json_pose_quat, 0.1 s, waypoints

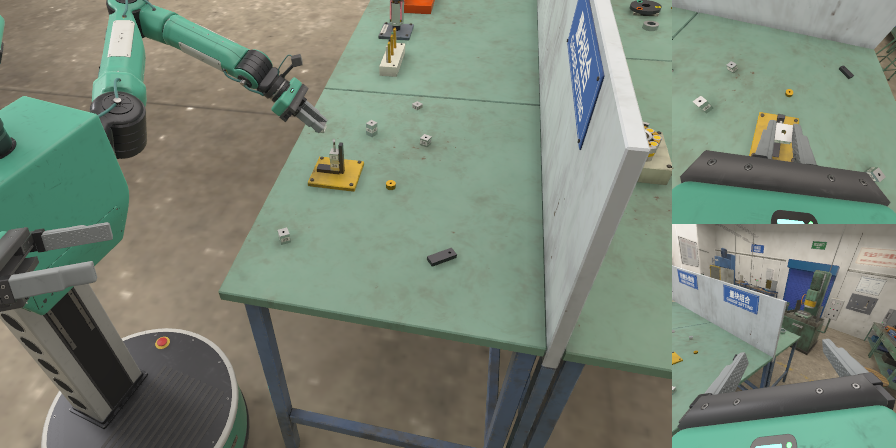R 500 -172 506, 76 65 -7, 62 -68 38, 110. L 366 596 166, 74 13 -66, 18 -98 0, 23. Base. Camera 935 -409 916, -35 63 -69, 90 43 -6
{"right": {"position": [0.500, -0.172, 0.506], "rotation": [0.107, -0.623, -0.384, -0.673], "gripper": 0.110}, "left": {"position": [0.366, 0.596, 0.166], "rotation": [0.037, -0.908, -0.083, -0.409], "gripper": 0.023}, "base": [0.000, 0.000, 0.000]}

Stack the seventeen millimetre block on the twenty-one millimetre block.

{"left": {"position": [0.361, 0.598, 0.162], "rotation": [0.039, -0.908, -0.085, -0.408], "gripper": 0.000}, "base": [0.000, -0.001, 0.000]}
